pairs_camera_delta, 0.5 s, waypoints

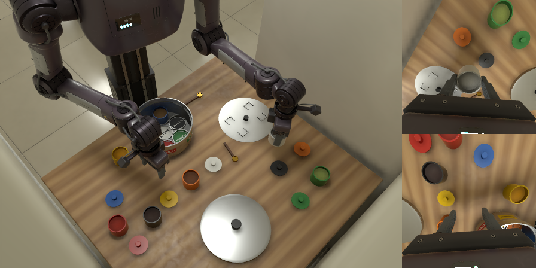R -148 105 1197, 0 54 84, -75 -56 36, 61. L 249 1 1245, 0 55 83, -21 82 -54, 55. Base. Camera 2016, 0 -55 -84

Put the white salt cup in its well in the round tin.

R: position x=+0 y=+120 z=-49 rotation rx=-0.6 ry=+9.5 rz=+14.2 | L: position x=-165 y=-32 z=+10 rotation rx=+0.0 ry=+7.2 rz=+11.9 grip=-10
